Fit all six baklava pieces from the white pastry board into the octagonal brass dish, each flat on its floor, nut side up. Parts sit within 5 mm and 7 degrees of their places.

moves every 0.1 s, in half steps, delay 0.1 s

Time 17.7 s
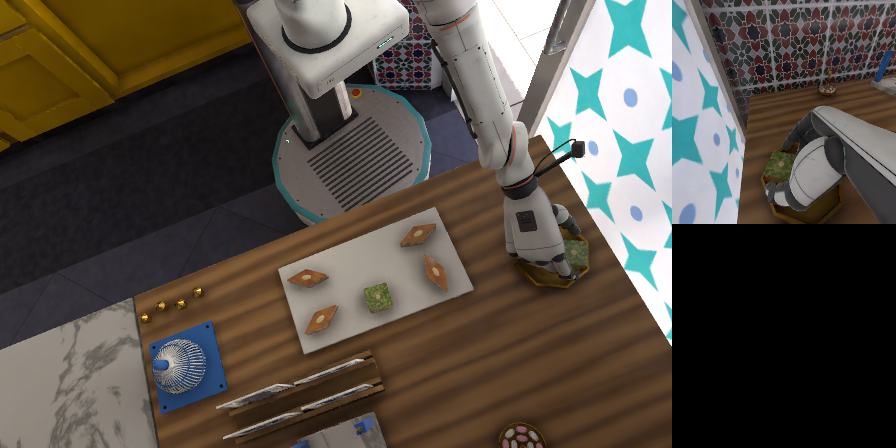C568 R578744310560579491483502401043t521522677i521611678m509562605r486558591l470555583e499611394

R452448499i500499500
R421452499500502500500
R399466500502504500500
R387478500
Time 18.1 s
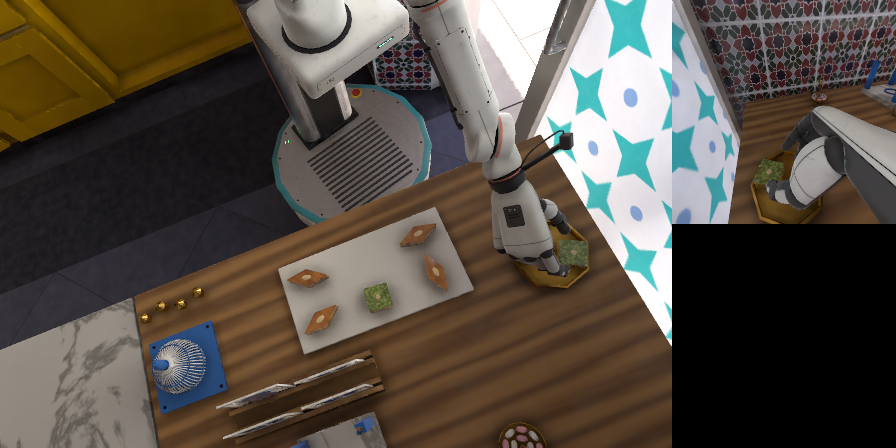C568 R565733309560579490482501402038t521525677i521608678m509562605r486557593l469555584e489600398

R381486499500502498500
R379490497500502498500
R381494499500502498500
R379496499500504498500
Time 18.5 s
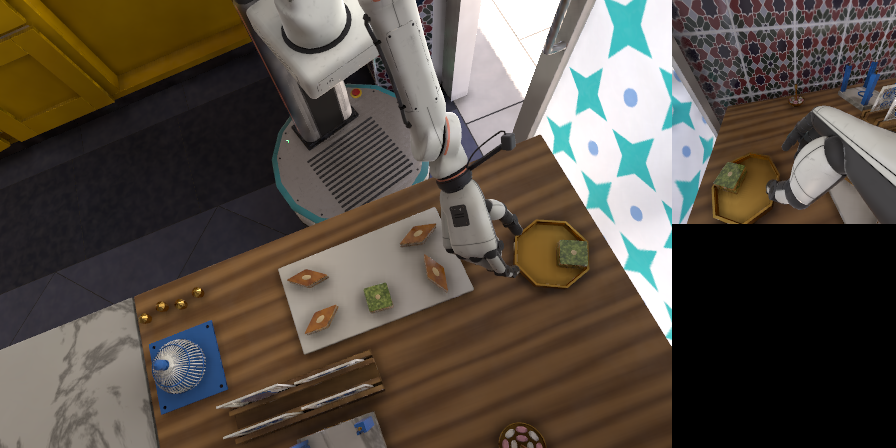C568 R543730309560579489480501402038t521525677i521608678m509562605r486557593l469555584e479595398

R377496498
R377496498502502498500
R379498499502502498500
R383500499500504500500
